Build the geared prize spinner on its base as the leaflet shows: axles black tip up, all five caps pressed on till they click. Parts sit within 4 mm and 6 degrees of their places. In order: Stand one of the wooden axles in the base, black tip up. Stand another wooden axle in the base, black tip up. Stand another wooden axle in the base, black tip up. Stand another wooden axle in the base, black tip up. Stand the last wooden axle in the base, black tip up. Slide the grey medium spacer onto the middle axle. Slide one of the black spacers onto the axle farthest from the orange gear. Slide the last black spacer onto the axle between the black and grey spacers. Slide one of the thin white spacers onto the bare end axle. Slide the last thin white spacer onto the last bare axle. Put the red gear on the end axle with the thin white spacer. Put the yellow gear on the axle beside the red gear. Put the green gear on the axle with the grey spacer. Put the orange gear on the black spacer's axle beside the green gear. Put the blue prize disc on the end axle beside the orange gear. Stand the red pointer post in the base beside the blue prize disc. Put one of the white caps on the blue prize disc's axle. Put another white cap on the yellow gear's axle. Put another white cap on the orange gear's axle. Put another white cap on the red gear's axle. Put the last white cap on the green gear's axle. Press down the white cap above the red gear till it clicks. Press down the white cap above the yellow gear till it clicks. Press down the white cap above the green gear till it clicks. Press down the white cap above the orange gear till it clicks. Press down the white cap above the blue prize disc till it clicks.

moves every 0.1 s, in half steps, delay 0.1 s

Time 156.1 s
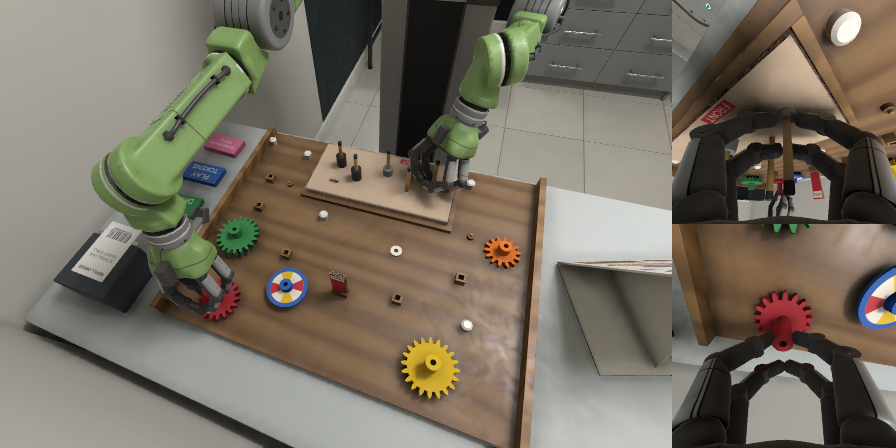C557 R430633300497597475599500488016t518483646i518515646m482506643r482494643e463561386 L533639358463590477548497412016t518518631i518486631m482492629r482509629e598599436

Lt500505500i500494500m500492501r500508501
Lt500508500i500490500m500487501r500513501
L501494502t500505500m500488502
L501474502r500508501
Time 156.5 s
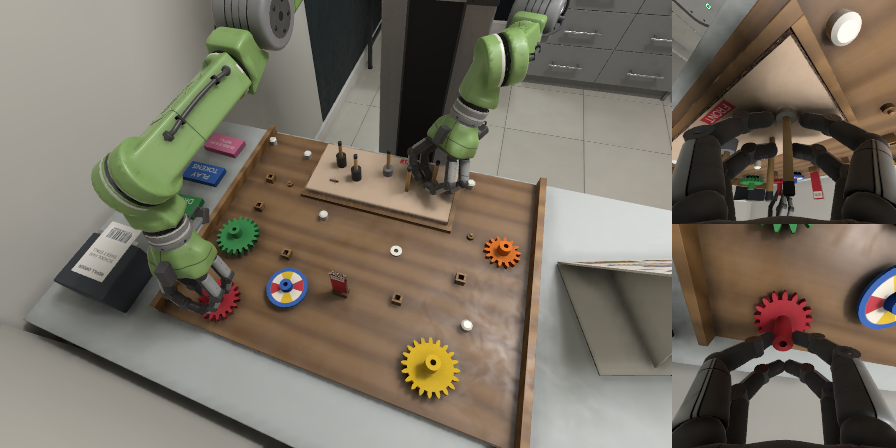C557 R430633300497597475599500488016t518483646i518515646m482506643r482494643e463561386 L533639358463590477548497412027t518524631i518480631m482484629r482517629e598599436

L500448500t500499500
L495416494502496496500
Re499500498 L488402481504490492500m500499500e465482441
L475420456507484490500
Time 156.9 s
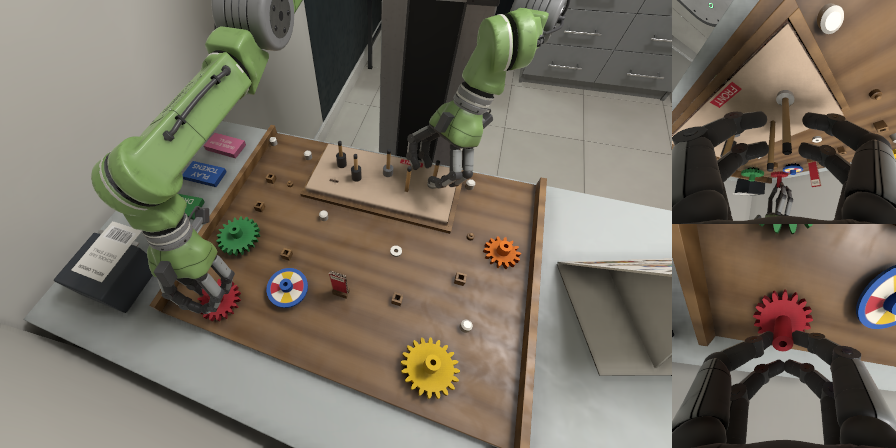C557 R430633300497597474599500488016t518483646i518515646m482506643r482494643e463561386 L533629358464590477549497413035t518525631i518475631m482476631r482524630e596598433

L458458431512480486500
L449506416517474482500
R501498502 L446540408518468481500
L447564410518466481500
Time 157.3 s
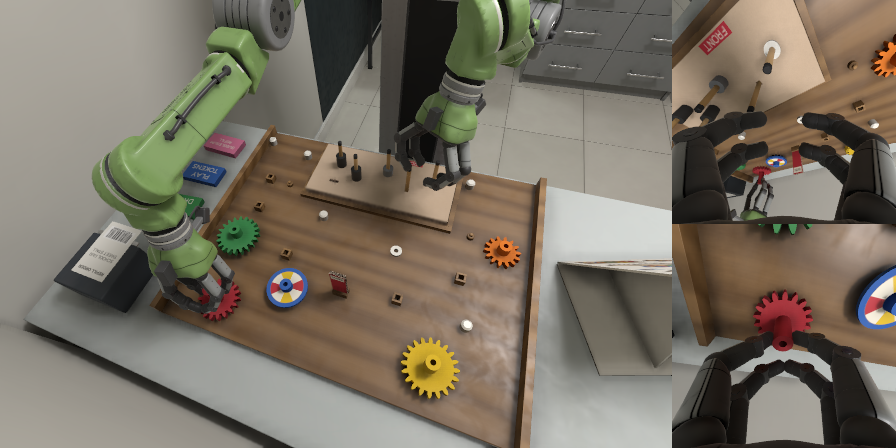C557 R430633300497597474599500488016t518483646i518515646m482506643r482494643e463561386 L526620345476595480561499420034t518525631i518475631m482475631r482525630e583594413

L450574415518468484500
L458574424515474486500
L465570437513480490500
L475556456506486495500
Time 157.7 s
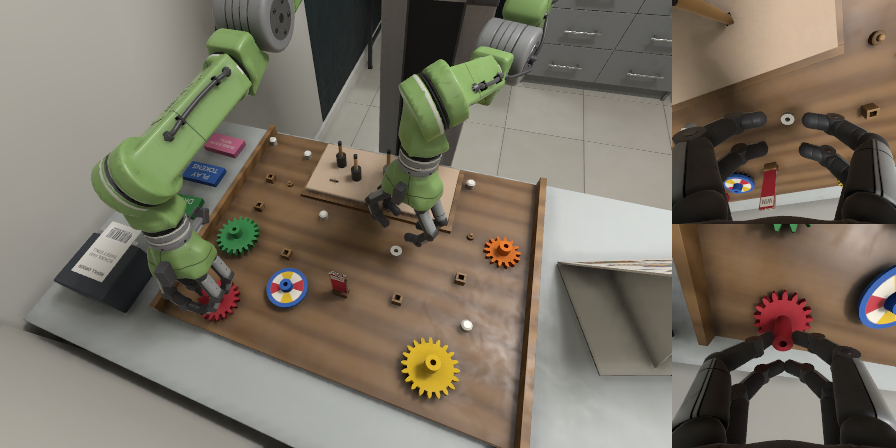C557 R430633300497597474599500488016t518483646i518515646m482506643r482494643e463561386 L516634327491599490576500436034t518525631i518475631m482475631r482525630e567592393

L485542474503492498500
L494524489
hold
hold
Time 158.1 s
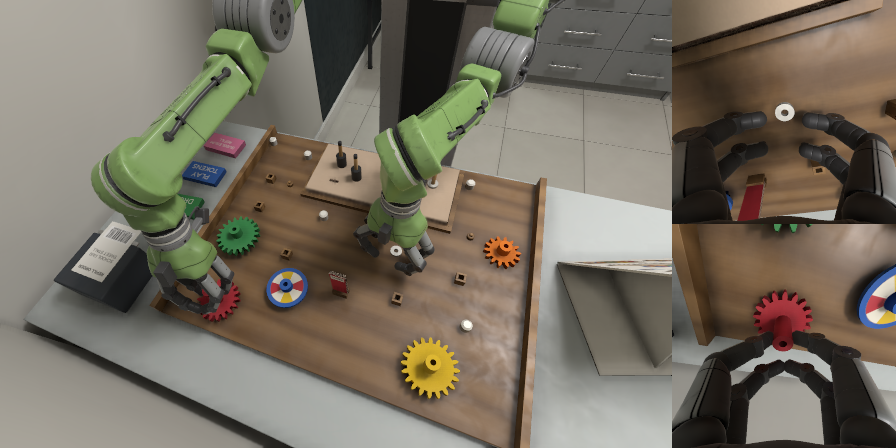C557 R430633300497597474599500488016t518483646i518515646m482506643r482494643e463562386 L512643321496600494581500441034t518525631i518475631m482475631r482525630e561591386

hold
hold
hold
hold
L502506503
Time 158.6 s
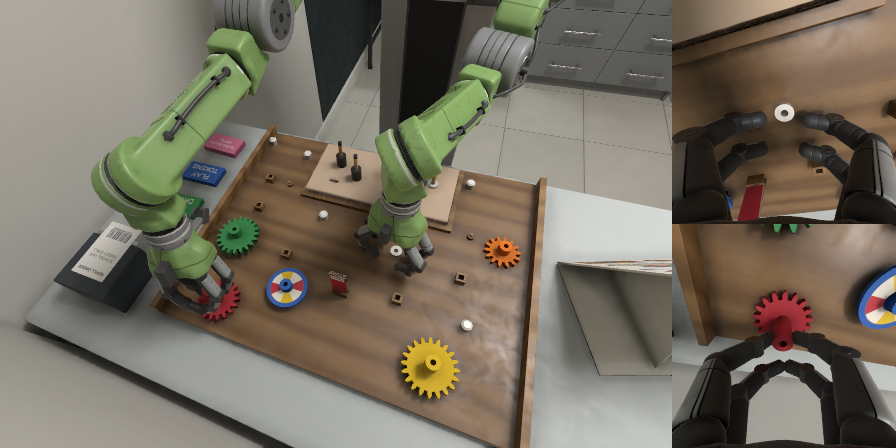C557 R430633300497597475599500488016t518483646i518515646m482506643r482494643e463561386 L512644321495600493581500441034t518525631i518475631m482475631r482525630e562591386

L502512503
L502510503
L501504502
L501502502
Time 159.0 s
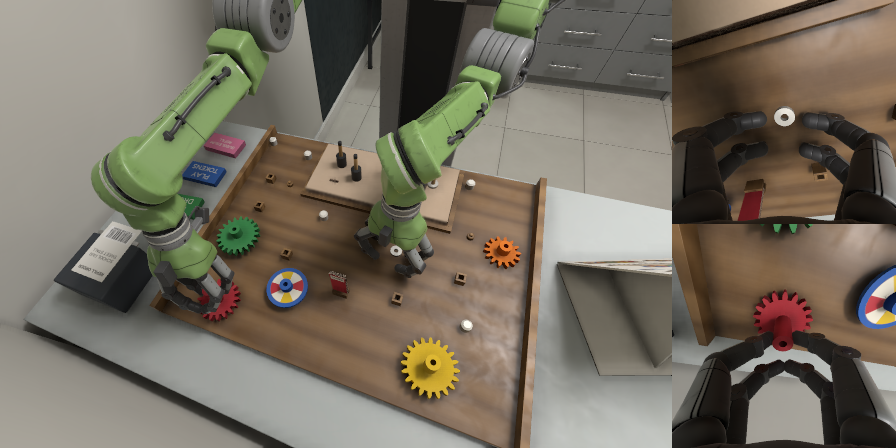C557 R430633300497597474599500488016t518483646i518515646m482506643r482494643e463561386 L512646321495600493581500441034t518525631i518475631m482475631r482525630e562592386

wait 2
Lt500497500i500503500m500503500r500498501
Lt500495500i500505500m500505500r500495501
Li500505500m500505500r500495500
Lt500496500i500505500m500505500r500494500
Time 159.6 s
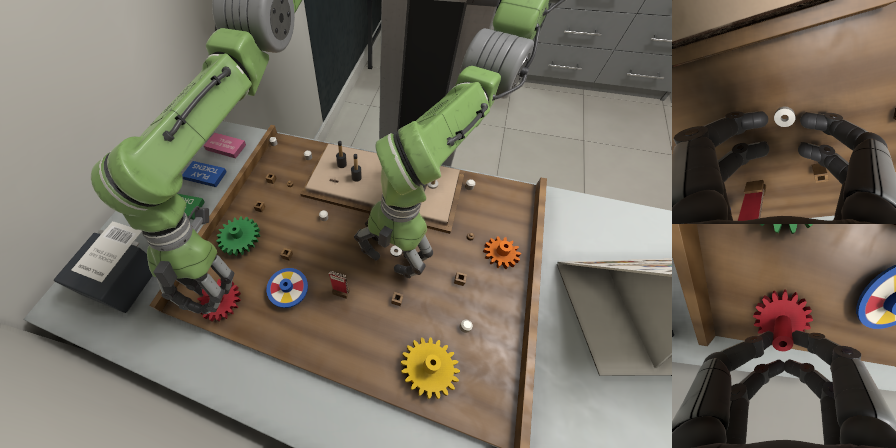C557 R430633300497597475599500488016t518483646i518515646m482506643r482494643e463561386 L512646321495600493581500441030t518522631i518477631m482477631r482523631e562592386

Li500505500m500505500r500494500
Lt500498500i500505500m500505500r500495500
Lt500497500i500505500m500505500r500494500
Lt500496500i500505500m500505500r500494500
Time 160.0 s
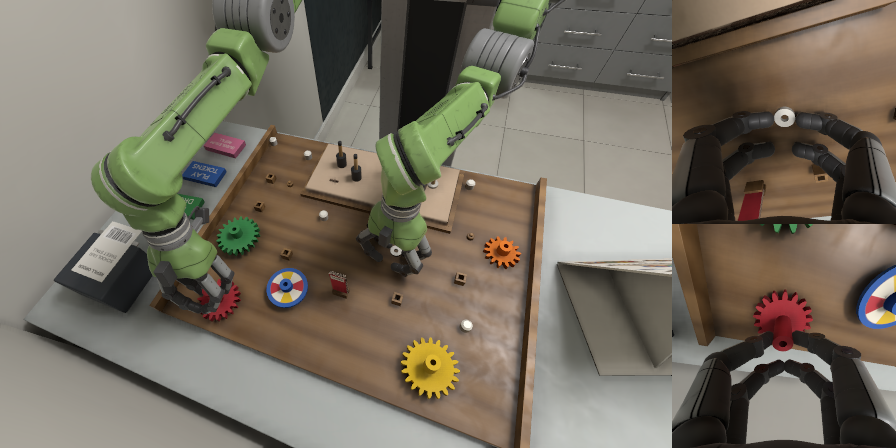C557 R430633300497597475599500488016t518483646i518515646m482506643r482494643e463561386 L512646321495600493581500441020t518519631i518483631m482483631r482516631e562592386

Lt500496500i500505500m500505500
Lt500500499i500502499m500501500r500499499
Lt500498497i500506496m500503497r500497497
Lt500496496i500509494m500505496r500494496
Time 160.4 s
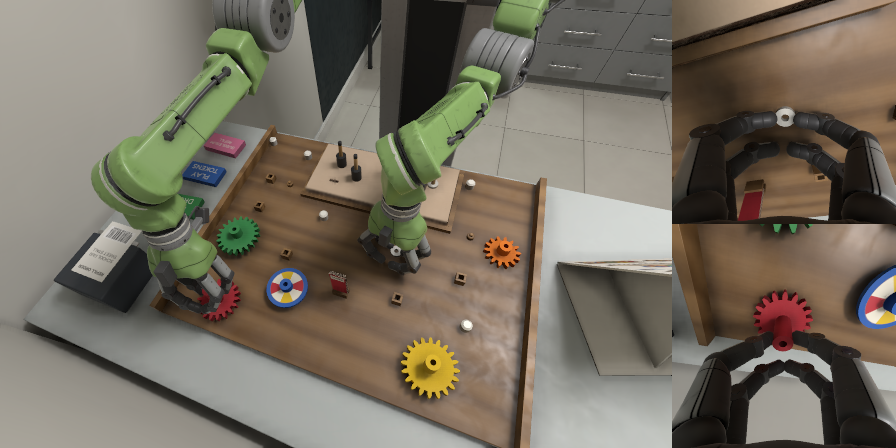C557 R430633300497597474599500488016t518483646i518515646m482506643r482494643e463561386 L512646321495600493581500441015t518516632i518485632m482488631r482511631e562592386

Lt500495497m500506496r500494496
Lt500493497i500510496m500506498r500494498
hold
hold
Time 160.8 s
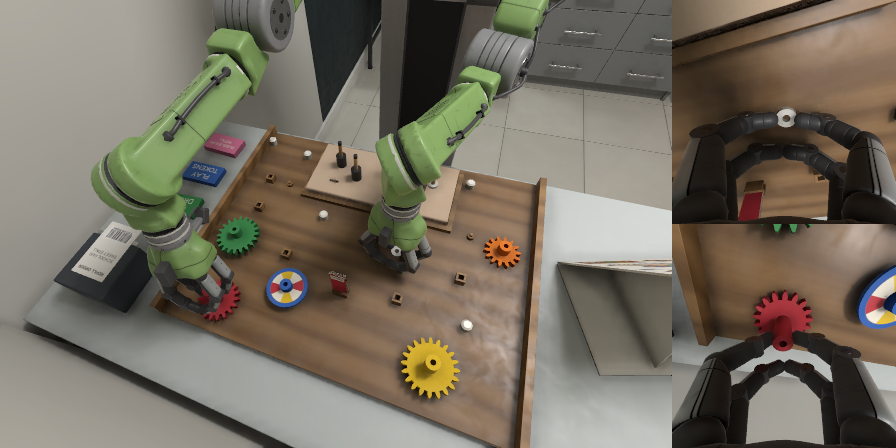C557 R430633300497597475599500488016t518483646i518515646m482506643r482494643e463561386 L512646321495600493581500441015t518517631i518486631m482493627r482506627e562592386

Li500510495
L501496502
L502476506
L505454516498498501500
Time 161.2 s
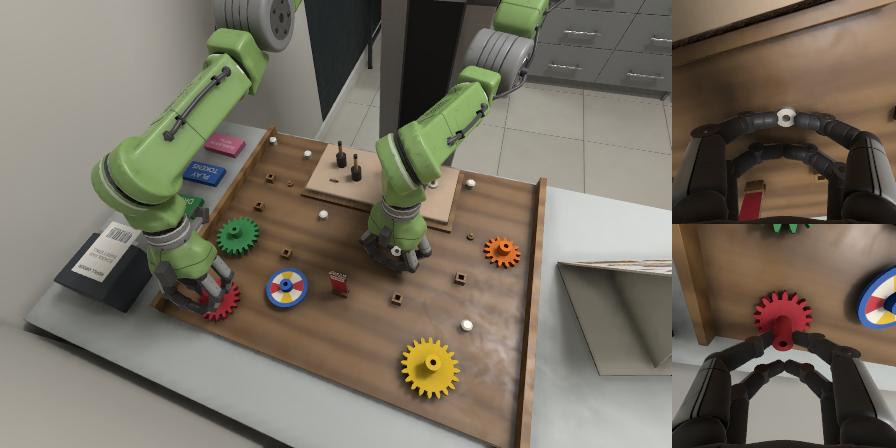C557 R430633300497597475599500488016t518483646i518515646m482506643r482494643e463561386 L512646321495600493581500441015t518517631i518486632m482493628r482506628e562592386

L514430542498492501500
L523418570500488500500
L529412591502484499500
L530416600502482499500
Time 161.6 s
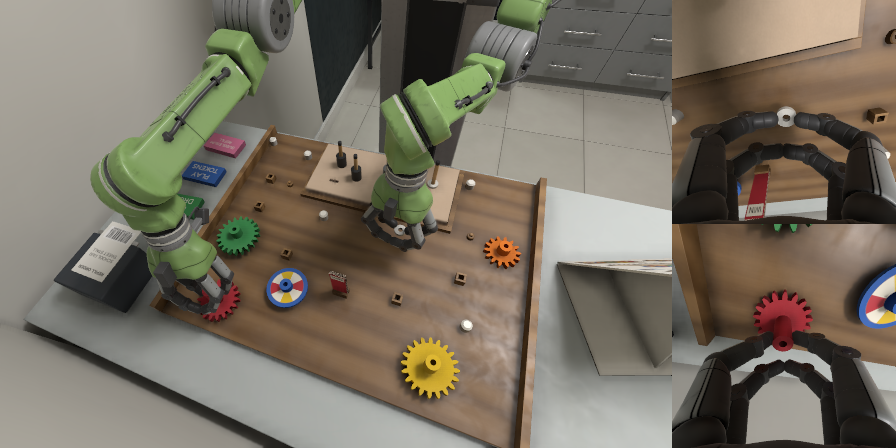C557 R430633300497597475599500488016t518483646i518515646m482506643r482494643e463561386 L514633328495600492583500445015t518517631i518486632m482493628r482506628e565591392

L528426597502484499500
L524440585502488499500
L518462564503492498500
L514484545
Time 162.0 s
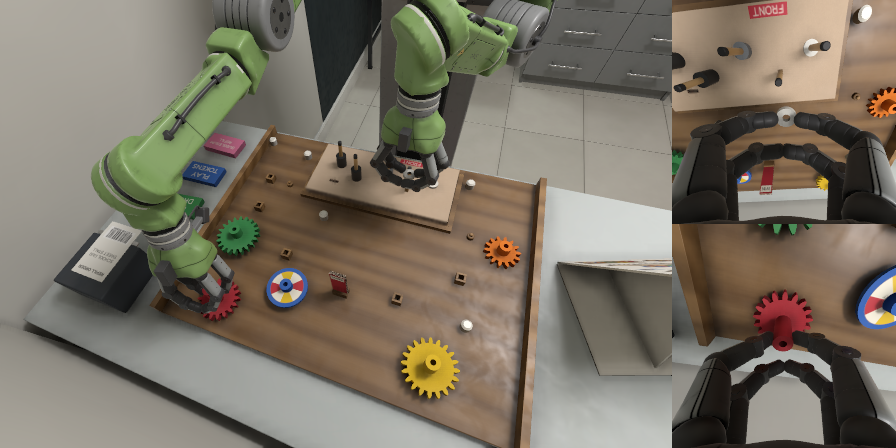C557 R430633300497597475599500488016t518483646i518515646m482506643r482494643e463561386 L520618347495599491589500454015t518517631i518486632m482493628r482506628e572587403

L508496524
hold
hold
hold
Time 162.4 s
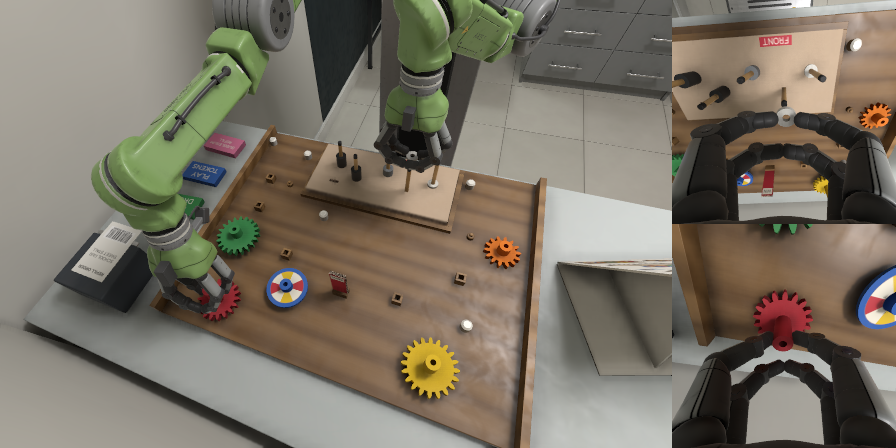C557 R430633300497597475599500488016t518483646i518515646m482506643r482494643e463561386 L521616353497600492589499455015t518517631i518486632m482493628r482506628e575585407

hold
hold
hold
L500514503
L498528504e504514505
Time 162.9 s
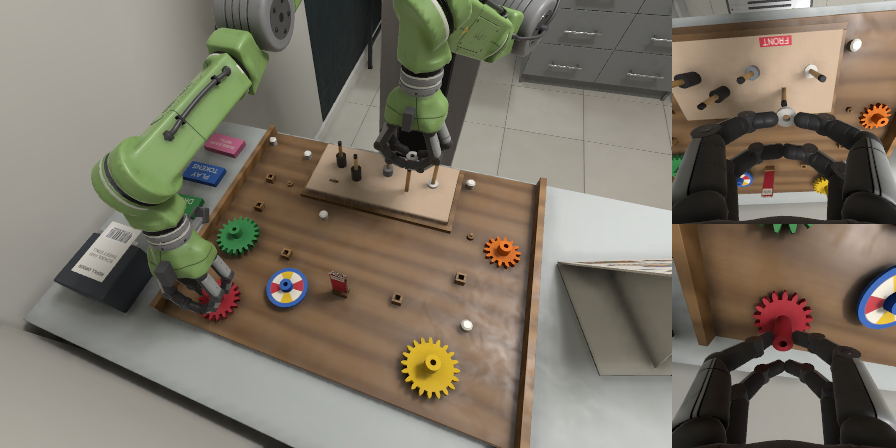C557 R430633300497597474599500488016t518483646i518515646m482506643r482494643e463561386 L521616353497600492589499455015t518517631i518486632m482493628r482506628e575585407

L500532503e506512508
L502526503498500501500i500511494
L502520503
L501514502
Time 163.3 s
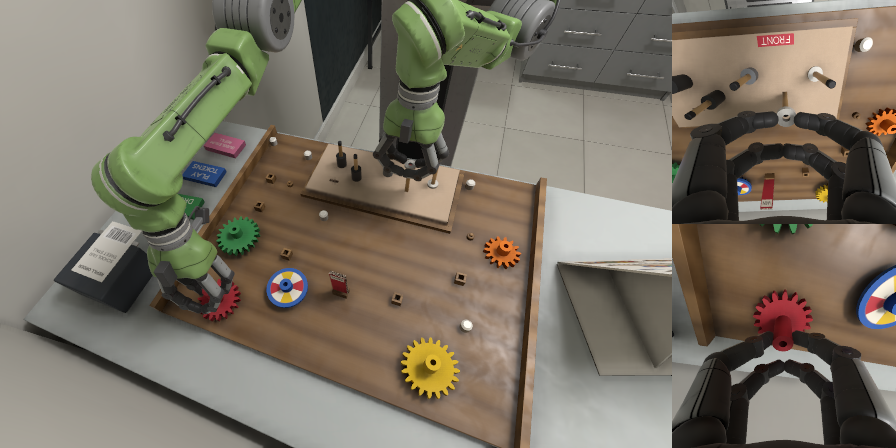C557 R430633300497597475599500488016t518483646i518515646m482506643r482494643e463561386 L521622354497600492589499455015t518517631i518486632m482493628r482506628e576588408

hold
hold
hold
L501516502
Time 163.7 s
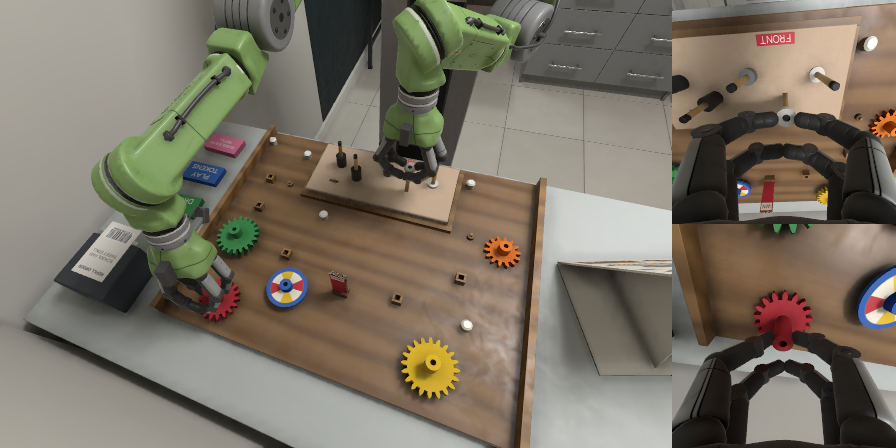C557 R430633300497597475599500488016t518483646i518515646m482506643r482494643e463561386 L521624354496600492589500455015t518517631i518486632m482493628r482506628e576589408

L501536502e502512503
L501554502
L501558502
L501554502
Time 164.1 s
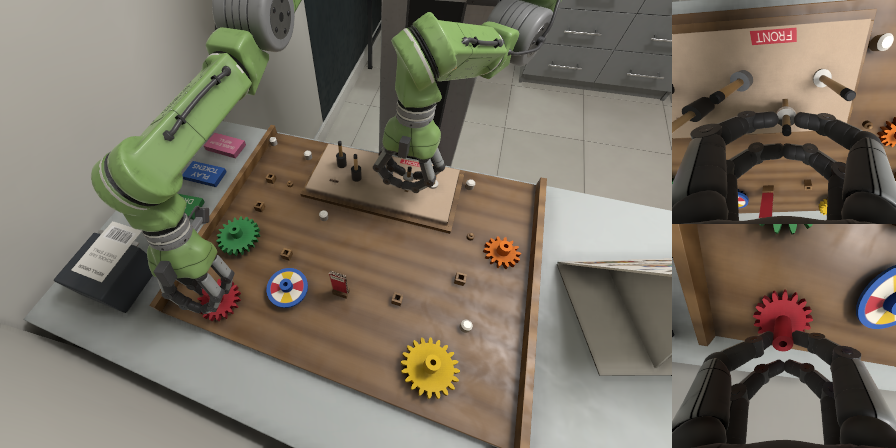C557 R430633300497597474599500488016t518483646i518515646m482506643r482494643e463561386 L521632354497600492589499455015t518517631i518486632m482493628r482506628e577592409

L501542502
L501526502
L501514502
L501506502
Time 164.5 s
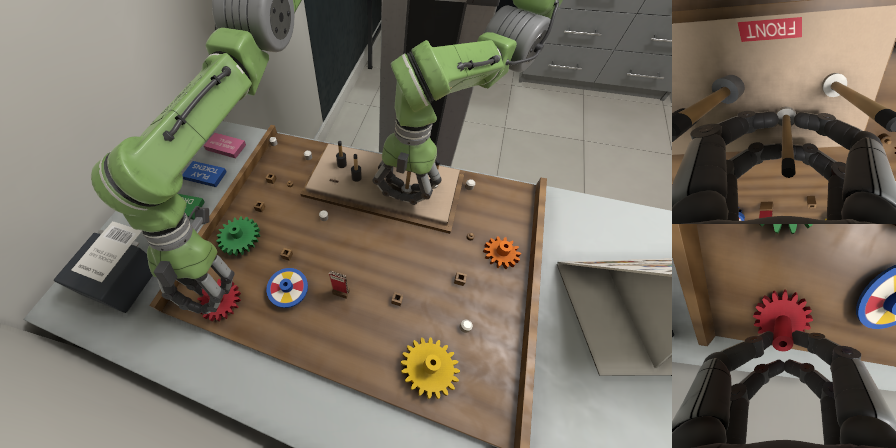C557 R430633300497597475599500488016t518483646i518515646m482506643r482494643e463561386 L521640353496600492589499455015t518517631i518486632m482493628r482506628e578596410

hold
hold
L501500502t500497499i500506497m500501499r500499499
Lt500500499i500501500m500501500r500499500
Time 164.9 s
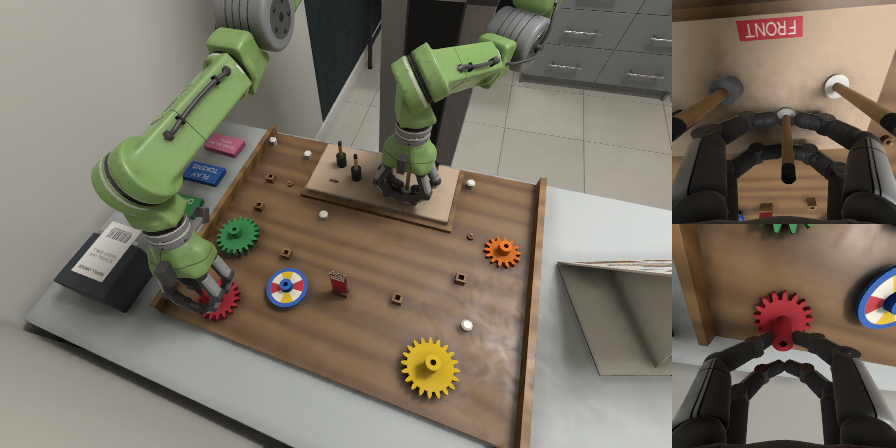C557 R430633300497597474599500488016t518483646i518515646m482506643r482494643e463561386 L521640353496600492589499455015t519517631i518486632m482493628r482506628e578596410

Lt500501500i500499500m500499500r500501500
R502494503 Lt500502500i500498500m500498500r500502500
R508478507500498500500 L501500502t500503500i500497500m500497500r500503500
R520458513500496500500 Lt500504500i500496500m500495500r500505500
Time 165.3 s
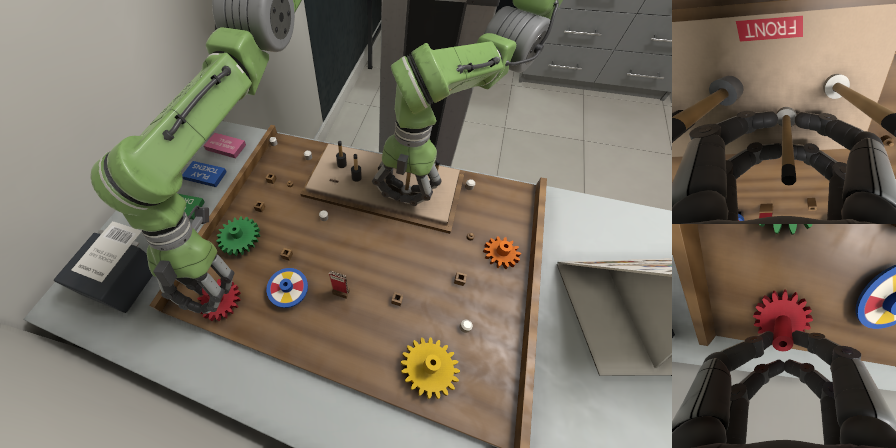C557 R430632300497597474599500489016t518483646i518515646m482506643r482494643e463561386 L521640353496600492589499455017t519518631i518485632m482492628r482507628e578596410

R552446529500492500500 Lt500507500i500492500m500488502r500513502
R587446545500486500500 L502494503t500506500i500491499m500486502r500515502
R609454558500478500500 L502474503t500503500
R617458559500474500500 L503448500m500493501r500507501
